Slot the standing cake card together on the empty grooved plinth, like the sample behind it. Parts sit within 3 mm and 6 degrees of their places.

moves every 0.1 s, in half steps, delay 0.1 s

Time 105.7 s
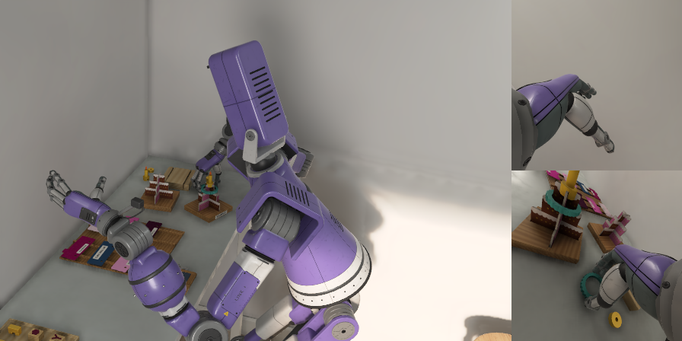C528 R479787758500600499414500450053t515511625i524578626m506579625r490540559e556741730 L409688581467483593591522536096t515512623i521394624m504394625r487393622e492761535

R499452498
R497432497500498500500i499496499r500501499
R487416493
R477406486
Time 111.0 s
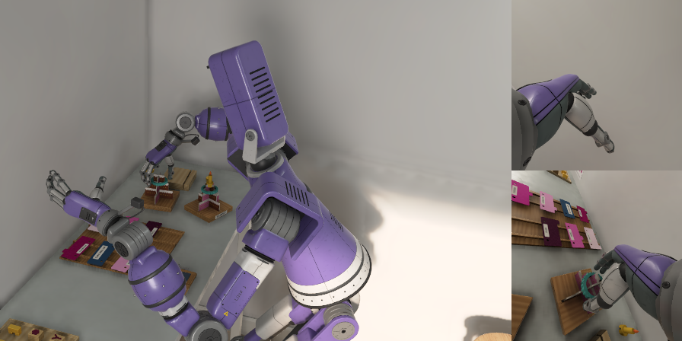C528 R438767730500600503417502445069t515505625i524588625m506589625r490540563e530720745 L409688581467483593591522536096t515512623i521394624m504394625r487393622e492761535

R500494500r500500501
R500488500
R500482500
R500474500
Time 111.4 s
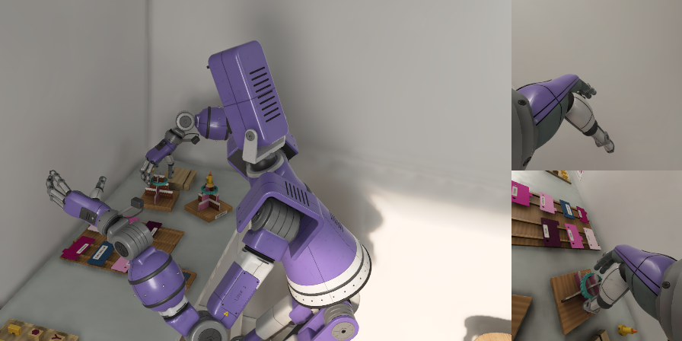C528 R438766730500600503417502445069t515505625i524588625m506589625r490540566e530720745 L409688581467483593591522536096t515512623i521394624m504394625r487393622e492761535

R500470500
R500472500
R500476500
R500484500
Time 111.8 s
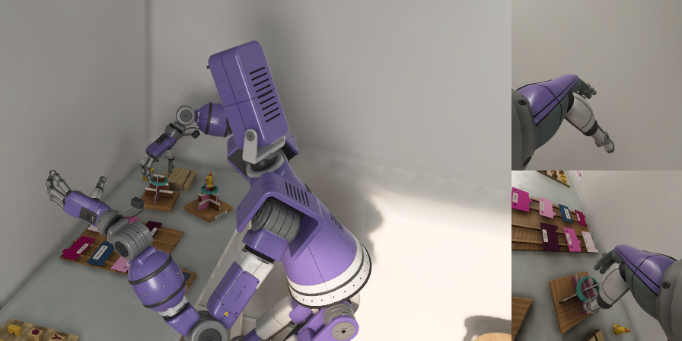C528 R438760730500600503417502445069t515505625i524588625m506589625r490540566e530719745 L409688581467483593591522536096t515512623i521394624m504394625r487393622e492761535

R500490500e500490502
hold
hold
hold
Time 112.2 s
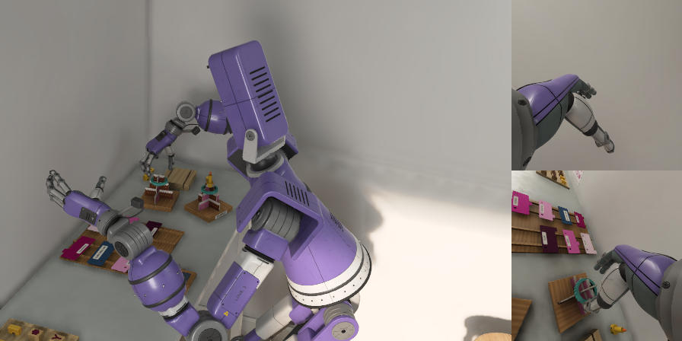C528 R438758730500600504417502445069t515505625i524588625m506589625r490540566e530718746 L409688581467483593591522536096t515512623i521394624m504394625r487393622e492761535

Ri500501500m500499500
Rt500496500i498506501m499487496
Rt500490500i495512500m499466480
Rt500486499i494511499m499460462
Rt500488499i493510498m500472460
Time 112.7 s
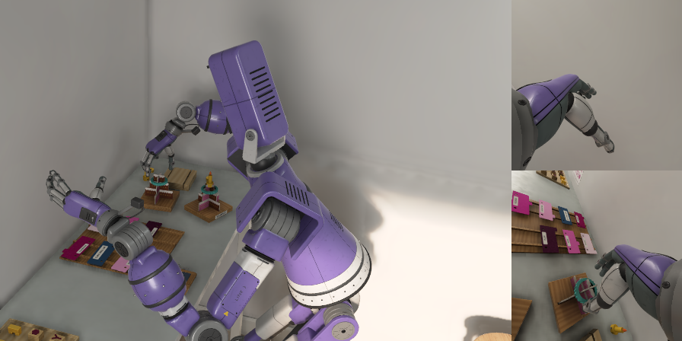C528 R438758730500600503417502445068t515500625i522595626m506571619r490540566e530718746 L409688581467483593591522536096t515512623i521394624m504394625r487393622e492761535

Ri498506499
Rt500497499i498503499
Rm501499494
Rm501500495
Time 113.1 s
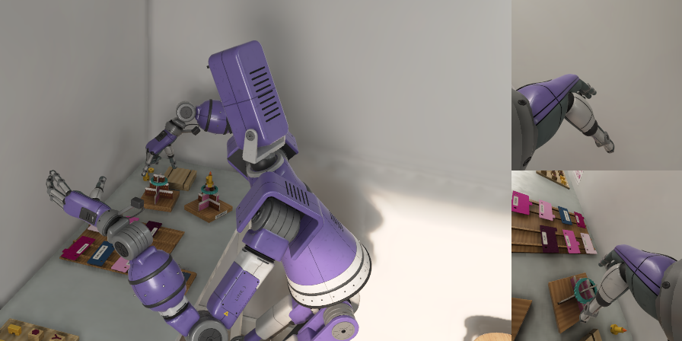C528 R438758730500600503417502445071t515488623i516605624m506544579r490540566e530718746 L409688581467483593591522536096t515512623i521394624m504394625r487393622e492761535

hold
R497496505502500500500t500509502i499491502
R492488515505498503500t500515502i500485502
R486482532510498509500t500516501i500484501
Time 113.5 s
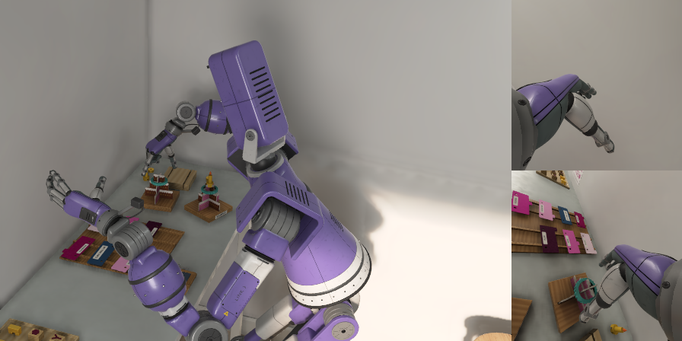C528 R438758731500600504417502445069t515490623i515603624m507544575r490540566e530718746 L409688581467483593591522536096t515512623i521394624m504394625r487393622e492761535

R479484551518498513500t500511500i500489500
R473490568523498516500t500509500i500490500
R469496577524498518500t500512500i500489500
R466504580526498519500t500511500i500489500
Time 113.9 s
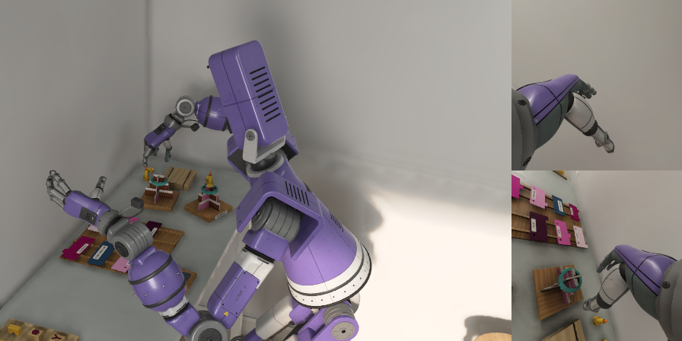C528 R433755741491598515417501444043t515507625i515585626m507544574r490540566e528717746 L409688581467483593591522536096t515512623i521394624m504394625r487393622e492761535

R466514580528498519500t500510500i500495500
R468526572526498519500t500507500i500495500
R475538560521498515500t501504499i501491499m500500499
R483548543518498513500t500499500i500498500m499500500
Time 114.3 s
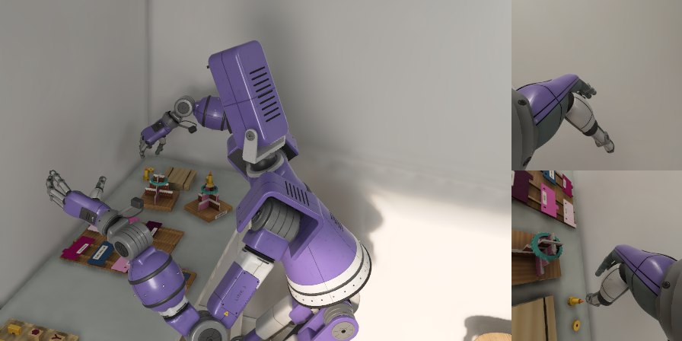C528 R426757758478592532418501442025t515519625i515575626m507544574r490540566e527717746 L409688581467483593591522536096t515512623i521394624m504394625r487393622e492761535

R490548524512498509500t500501500i499500500e504502499
R495540511508500508500i500502500e506500499
R499528504505500505500
R500518500503500503500
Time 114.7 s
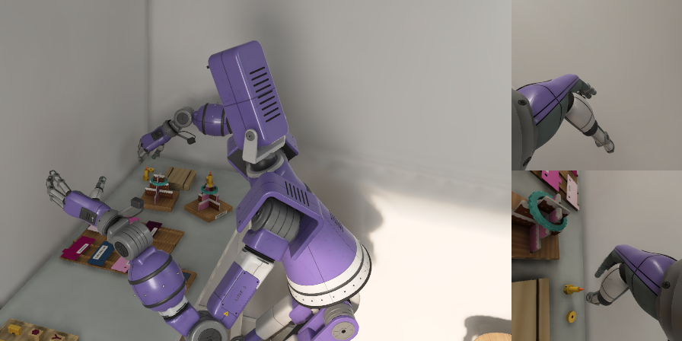C528 R423766765471587541419500442022t515521625i515572625m506544574r490540566e527717746 L409688581467483593591522536096t515512623i521394624m504394625r487393622e492761535

Ri499500500
hold
hold
R501518502t500505500i500496500
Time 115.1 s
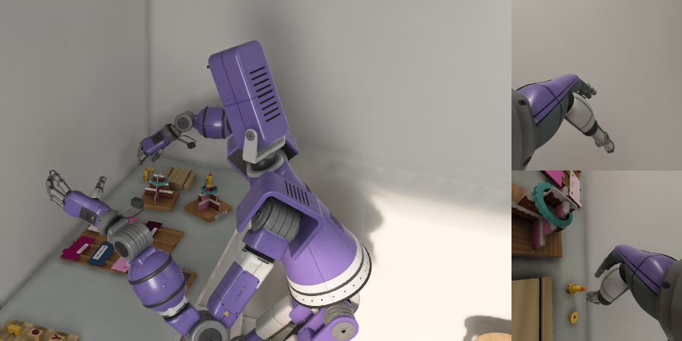C528 R423769765470586542419500442021t515522625i515572625m506544574r490540566e527718746 L409688581467483593591522536096t515512623i521394624m504394625r487393622e492761535

R501536506t500506500i500495500
R496546507i500495500
R494542509t500504499i500495499m501500500
R494536507t501512497i502487497m501500498r500500498
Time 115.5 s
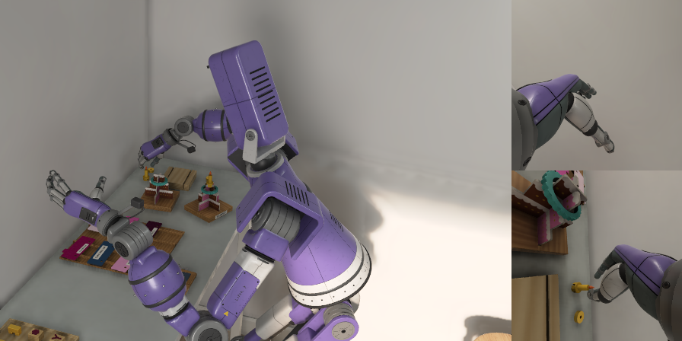C528 R423775766470586542419500442014t515527625i515568625m506543574r490540566e526717746 L409688581467483593591522536096t515512623i521394624m504394625r487393622e492761535

R496528507t500503499i500497499m501500500r500500501
R497518505t501507498i501494498m500500498r500500499
R499512504t499494502i498506502m499500501r500500501
R500506502i499505502
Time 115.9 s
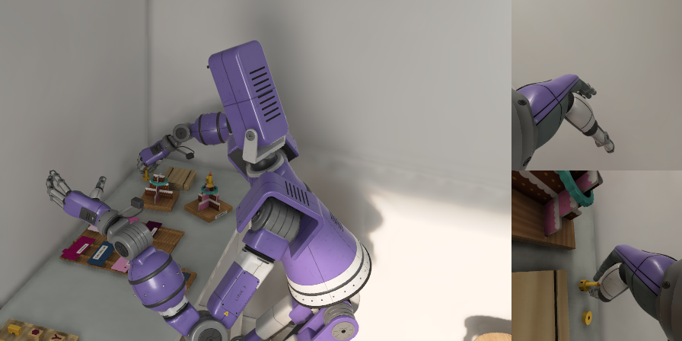C528 R422781767470586542419500442003t516534623i516560624m507543573r490540565e522716746 L409688581467483593591522536096t515512623i521394624m504394625r487393622e492761535

hold
hold
Rt500499500
Rt500505500i500497500
Rt500507500i500495500
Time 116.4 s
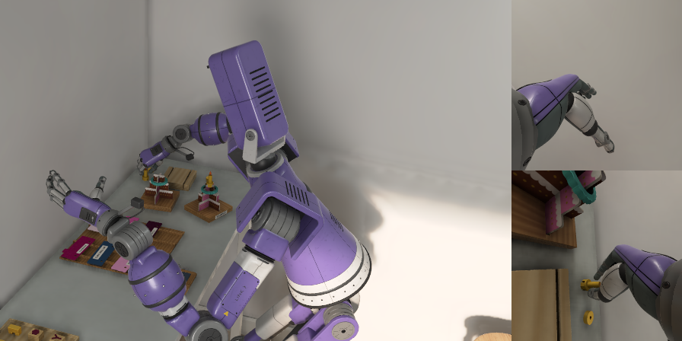C528 R422782768470586542419500442011t515529625i515565626m506544574r490540566e522716746 L409688581467483593591522536096t515512623i521394624m504394625r487393622e492761535

R500502500i500494500
Rt500506500i500494500
Rt500505500i501494500
Rt501503499i501497499
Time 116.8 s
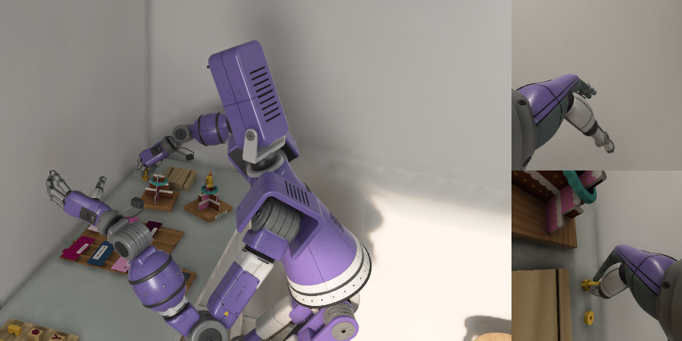C528 R422782768470586542419500442001t515535625i516559626m506543574r490540566e522716746 L409688581467483593591522536096t515512623i521394624m504394625r487393622e492761535

Rt501507497i501493497m500500498r500500498
Rt501509496i501491496m501500497r500500497
hold
Rt501510497m500500497r500500497
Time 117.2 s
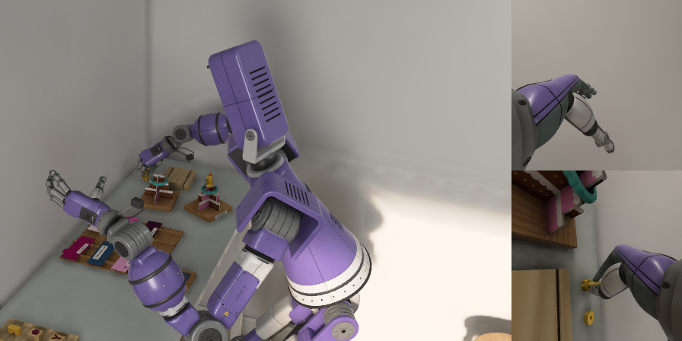C528 R422782768470586542419500442000t515536624i516558625m506544572r490540563e522716746 L409688581467483593591522536096t515512623i521394624m504394625r487393622e492761535

Rt501507499i501495499m500500497r500500497
Rt501505499i501496499m500500497
Rm500500497r500501498
R500498498
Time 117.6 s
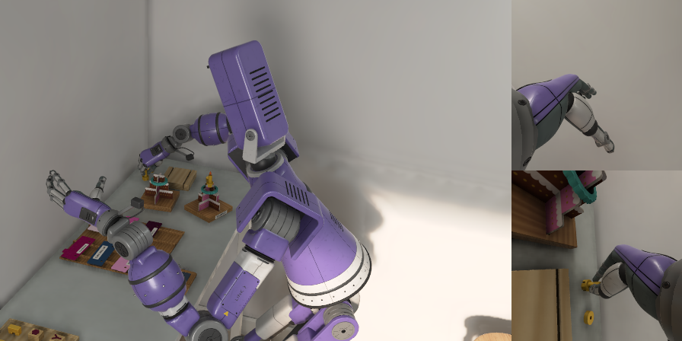C528 R422782768470586542419500442000t515536625i516558626m507544568r490540560e522716746 L409688581467483593591522536096t515512623i521394624m504394625r487393622e492761535

R500486498m500500499r500501500
R500472500500498500500
R502452500500488500500
R505434497500476500500
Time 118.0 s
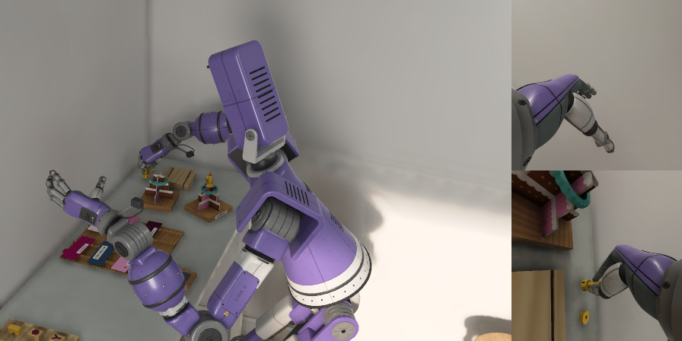C528 R422778768469586542420500440000t515536624i516558626m507544567r490542560e523716746 L409688581467483593591522536096t515512623i521394624m504394625r487393622e492761535

R507416489500464500500
R513406481500456500500t501506498i501494498e500494502
R519410464500450500500t501507498i501493498r500500499
R527420447500444498500t501508498i501492498m500500499
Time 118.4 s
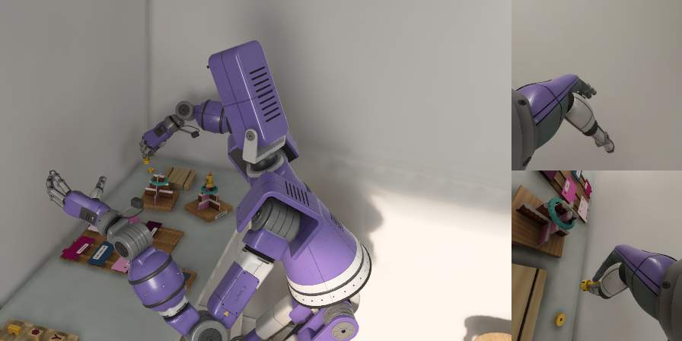C528 R423760764459585532439500421000t515536624i516558625m507544567r490542560e525718746 L409688581467483593591522536096t515512623i521394624m504394625r487393622e492761535

R535446434499440498500t501509497i501491497m500501498r500501498
R537470427499438498500t501510497i501490497m500500497r500501498
R538488423498438500500t501511497m500500497r500501498
R538498423498440500500m500500498r500501498
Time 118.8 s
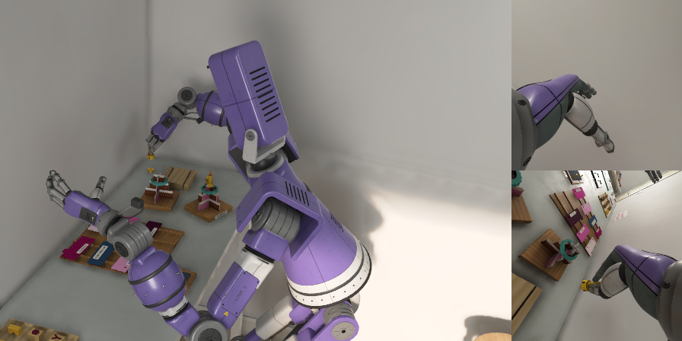C528 R430750749450586512478500402000t515537624i516558626m507544565r490543558e525718746 L409688581467483593591522536096t515512623i521394624m504394625r487393622e492761535

R533504432499446498500
R529504439500452498500
R523504450500460498500
R517508463499470498500t502507498i501493498
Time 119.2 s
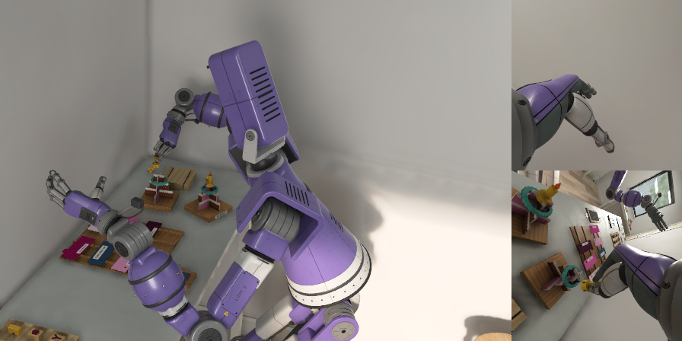C528 R437750735449586493515500401000t515537625i516558626m507545563r490543556e524718746 L409688581467483593591522536096t515512623i521394624m504394625r487393622e492761535

R510512478498482500500t502506498e495486503
R504516493t501504498i500495498m500500502r500499502e500492502
R500512498m500500503r500499503e502498500
Rr500499503e500500500
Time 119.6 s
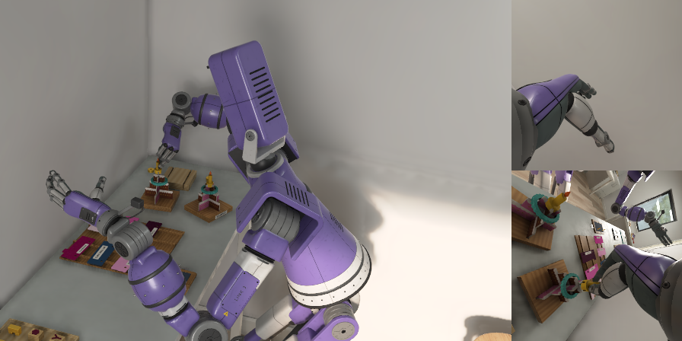C528 R439753731451586486526500403000t516536624i516558626m507544564r490543557e523716746 L409688581467483593591522536096t515512623i521394624m504394625r487393622e492761535

Rm500500502r500499502
hold
hold
R500502500500504500500
R500502500500510500500
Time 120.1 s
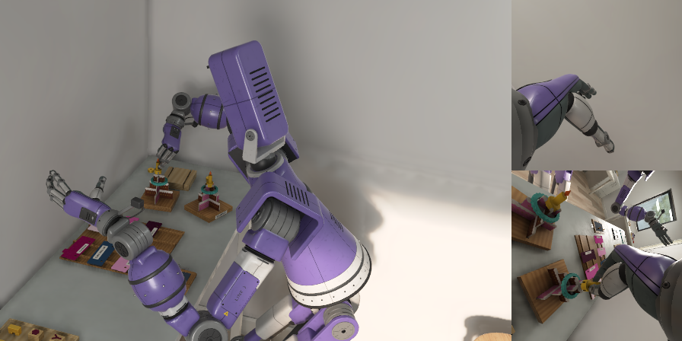C528 R439753731451586487526500403000t516536624i516558625m507544567r490542560e523716746 L409688581467483593591522536096t515512623i521394624m504394625r487393622e492761535

R502504499500516500500
R502504499500522498500
R502506499502528499500
R501504496502530500500
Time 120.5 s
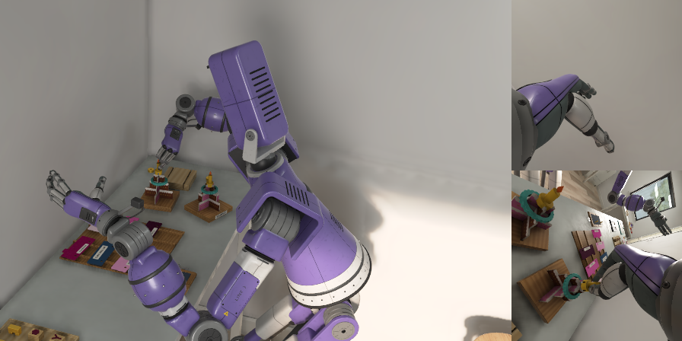C528 R439754731450586494513500401000t516536624i516558625m507544567r490541560e527720745 L409688581467483593591522536096t515512623i521394624m504394625r487393622e492761535

R501504496500528500500
R500504498500522500500
R500504498500516500500
R500504498500510500500
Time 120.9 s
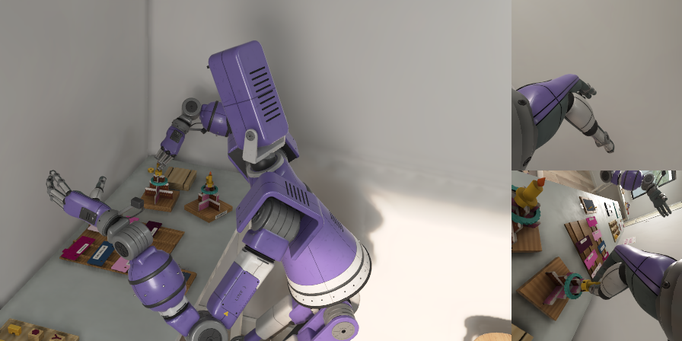C528 R439755731450586504494501400000t516536624i516558625m507544567r490541560e532725744 L409688581467483593591522536096t515512623i521394624m504394625r487393622e492761535

hold
R500500500500502500500
R500500500500502500500
hold
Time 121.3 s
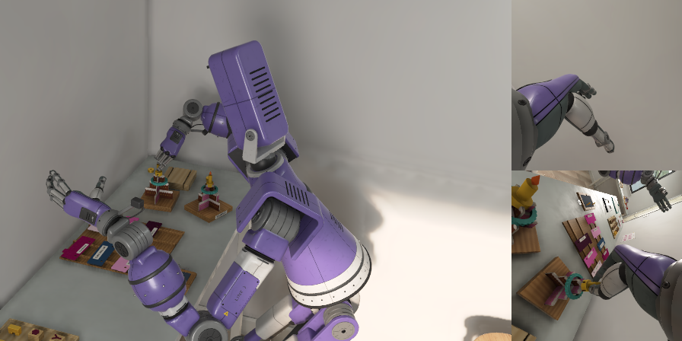C528 R439755731450586506490501401000t516536624i516558625m507544567r490541560e533726744 L409688581467483593591522536096t515512623i521394624m504394625r487393622e492761535

hold
R500502500501502502500
R500502498501504504500
R500504498499504504500
R500506500500502502500
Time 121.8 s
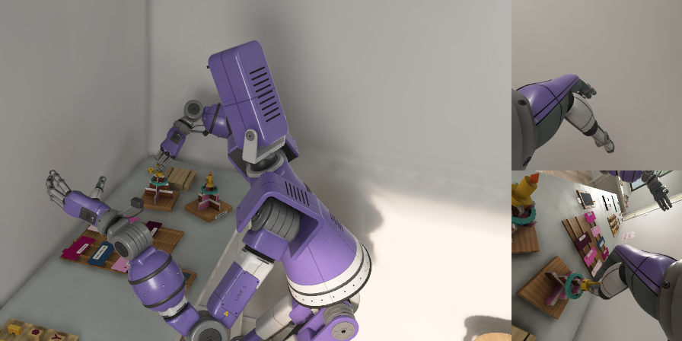C528 R439755730449586507488501401000t516536624i516558625m507544567r490541560e534727743 L409688581467483593591522536096t515512623i521394624m504394625r487393622e492761535

R500508500
R500508500
Rt500505499i501495499
R500502500
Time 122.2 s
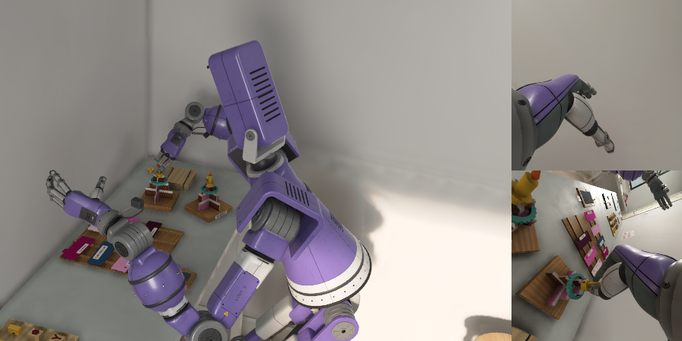C528 R439756730448585507487501401000t515536624i516558625m507544567r490541560e535728743 L409688581467483593591522536096t515512623i521394624m504394625r487393622e492761535

Rm500499501
hold
hold
R500504500498500501500
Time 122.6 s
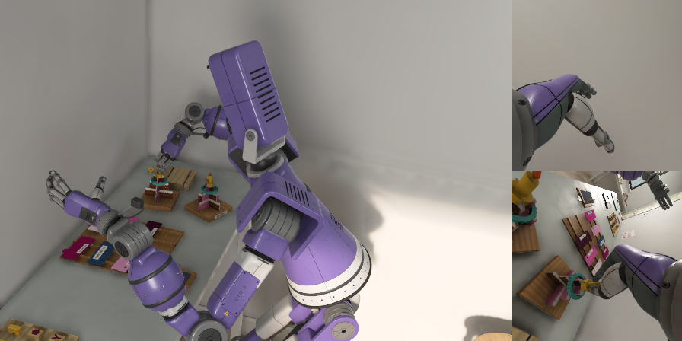C528 R439757730448585507487501401000t515536624i516558626m507544568r490541560e535728743 L409688581467483593591522536096t515512623i521394624m504394625r487393622e492761535

R500508500495502503500
R500510500
R500510500
Rt502506499i501494498
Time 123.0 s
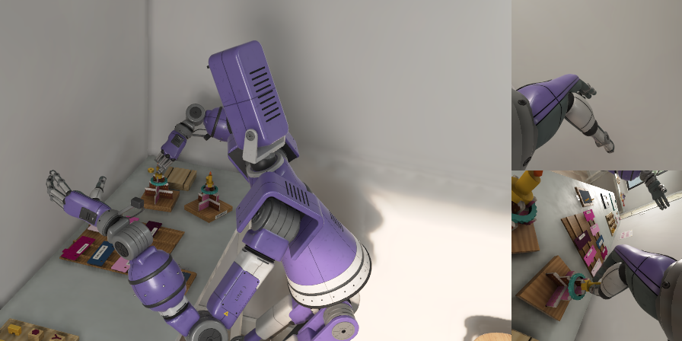C528 R440758730447585506486498401000t514536624i516558626m507543568r490541560e536729742 L409688581467483593591522536096t515512623i521394624m504394625r487393622e492761535

Rt503507498i501494498m500501499
Rt503508498i501493498m500501498r500501499
Rt502509497i501493497m500500497r500501498
R500500500t502510497i501491497m500500497r500501497
hold
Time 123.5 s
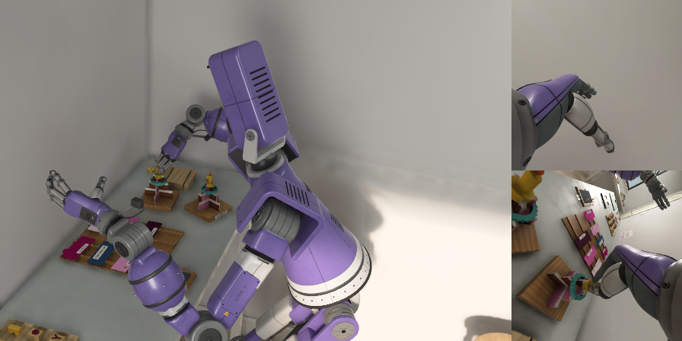C528 R440758730447584506486498401000t515537624i516556625m507544565r490542558e536729742 L409688581467483593591522536096t515512623i521394624m504394625r487393622e492761535

Ri501492497m500501498
Rr500500499
Rt502508498i501493498
R498502500t501503499i501497499
R498502501t500499500i500501500m500499501r500500501
Rt500499500
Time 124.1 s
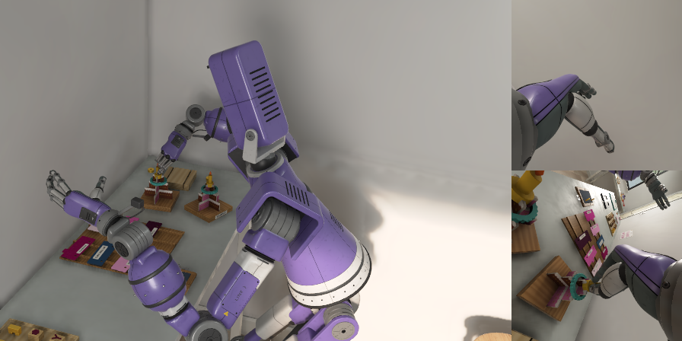C528 R439758730447585506486498401000t515536624i516557625m507545563r490543556e536729742 L409688581467483593591522536096t515512623i521394624m504394625r487393622e492761535

Rt500498500i499502500
R500502500t500497500i499502500
Rt500495500i499505500
Rt500494500i499507500m500501503r500498504
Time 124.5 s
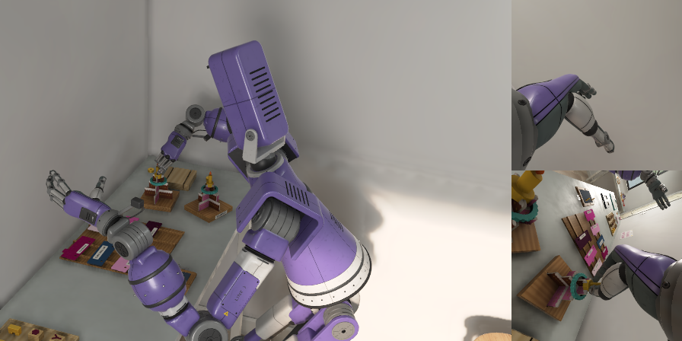C528 R439758730447585506486498401003t515534624i516559625m507544564r490543557e536729742 L409688581467483593591522536096t515512623i521394624m504394625r487393622e492761535

Rt500495500m500499504r500498506
Rm500500503r500498506
Ri500501500m499498505r500499505
Rr500500503
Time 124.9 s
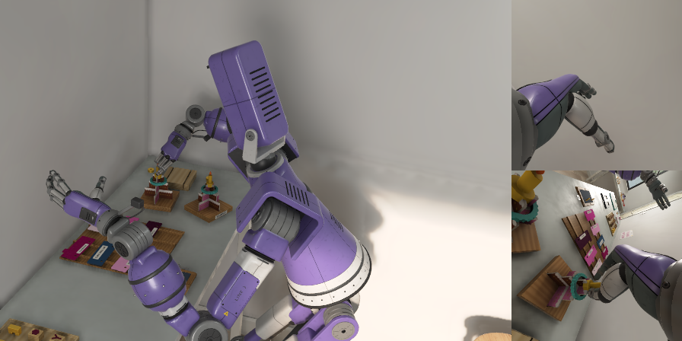C528 R439758730447585506486498401012t515528624i515566625m507544568r490540563e536729742 L409688581467483593591522536096t515512623i521394624m504394625r487393622e492761535

R500498500m500499504
R500490500r500500501
R500480500m500501502
R500466500
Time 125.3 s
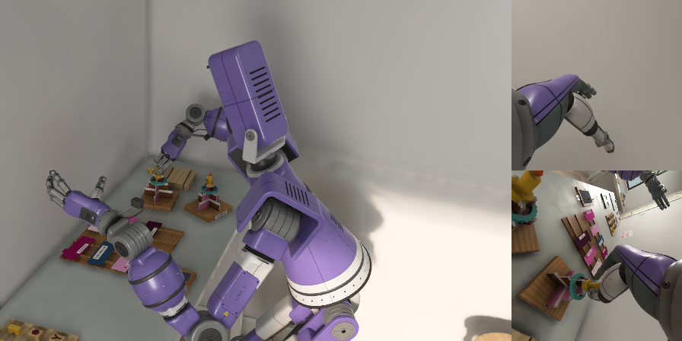C528 R439757730447585506486498401011t515528624i515566625m507542572r490540566e536729742 L409688581467483593591522536096t515512623i521394624m504394625r487393622e492761535

R502452499
R524452485m500501501
R552460472
R571466462
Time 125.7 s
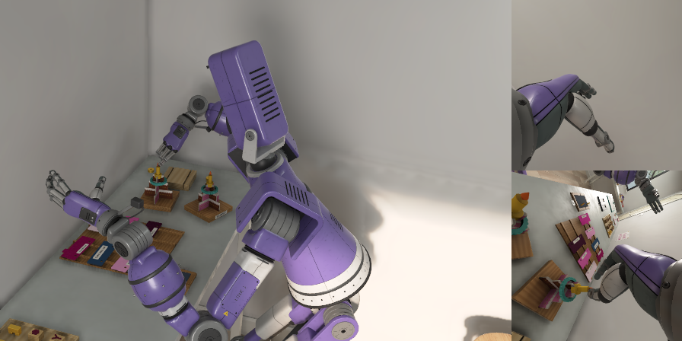C528 R443748728447585506486499401012t515528624i515566625m506543574r490540566e536728742 L409688581467483593591522536096t515512623i521394624m504394625r487393622e492761535

R576466461e551526477
R569470463
R560474467
R545482476
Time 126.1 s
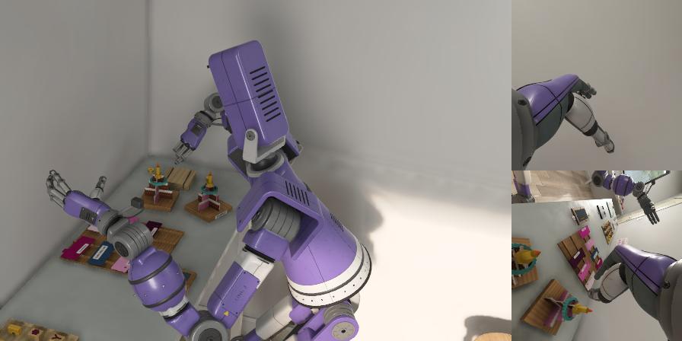C528 R458741721447584506486499401012t515528624i515566625m507544574r490540566e546734738 L409688581467483593591522536096t515512623i521394624m504394625r487393622e492761535

R531486483
R517492490
hold
hold
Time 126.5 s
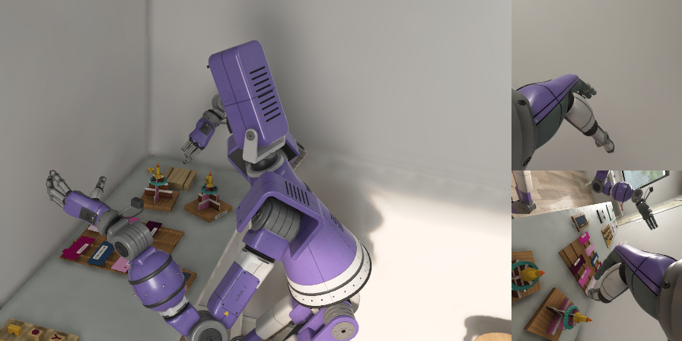C528 R464738717447584506486499401012t515528624i515566625m507544574r490540566e549737735 L409688581467483593591522536096t515512623i521394624m504394625r487393622e492761535

R500500500
hold
hold
hold
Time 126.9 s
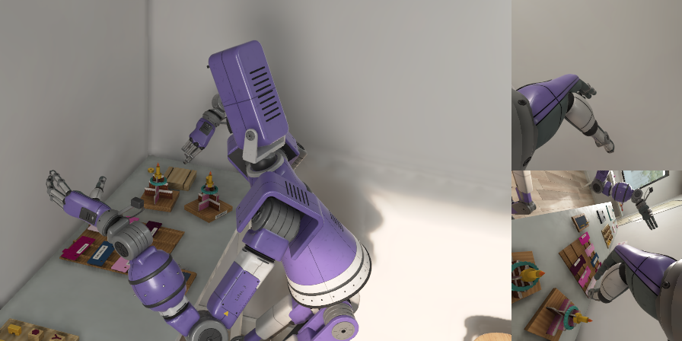C528 R464738717447585506486498401012t515528624i515566625m507544574r490540566e549737735 L409688581467483593591522536096t515512623i521394624m504394625r487393622e492761535

hold
hold
hold
hold
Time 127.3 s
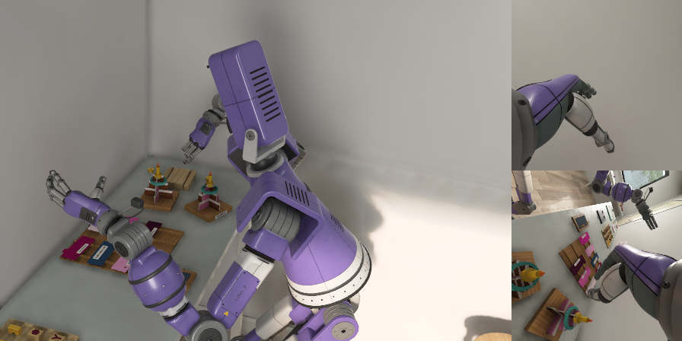C528 R464738717447585506486498401012t515528624i515566625m507544574r490540566e549737735 L409688581467483593591522536096t515512623i521394624m504394625r487393622e492761535

done
